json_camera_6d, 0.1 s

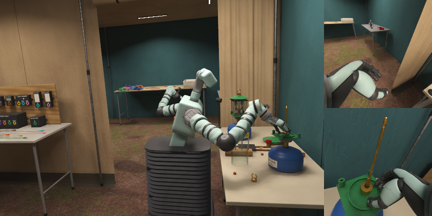R 667 135 1376, 49 80 35, 49 8 -87, 33, tips 13 16 105, 17 62 105, 4 61 105. L 227 -45 2394, 65 74 -17, -26 0 -97, 30, tips 13 -18 104, 18 -61 105, 3 -60 105. Base. Camera 638, -7 -98 -18
{"right": {"position": [0.667, 0.135, 1.376], "rotation": [0.717, -0.599, 0.356, 0.495, 0.077, -0.866], "gripper": 0.033, "thumb": [0.013, 0.016, 0.105], "index": [0.017, 0.062, 0.105], "middle": [0.004, 0.061, 0.105]}, "left": {"position": [0.227, -0.045, 2.394], "rotation": [0.714, -0.673, -0.192, -0.259, 0.000, -0.966], "gripper": 0.030, "thumb": [0.013, -0.018, 0.104], "index": [0.018, -0.061, 0.105], "middle": [0.003, -0.060, 0.105]}, "base": [0.000, 0.000, 0.000]}

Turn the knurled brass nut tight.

{"right": {"position": [0.692, 0.135, 1.379], "rotation": [0.719, -0.597, 0.357, 0.495, 0.078, -0.866], "gripper": 0.032, "thumb": [0.013, 0.016, 0.105], "index": [0.017, 0.062, 0.105], "middle": [0.004, 0.062, 0.105]}, "left": {"position": [0.229, -0.045, 2.393], "rotation": [0.715, -0.672, -0.193, -0.259, 0.002, -0.966], "gripper": 0.030, "thumb": [0.013, -0.018, 0.104], "index": [0.018, -0.060, 0.105], "middle": [0.003, -0.061, 0.105]}, "base": [0.000, 0.000, 0.000]}
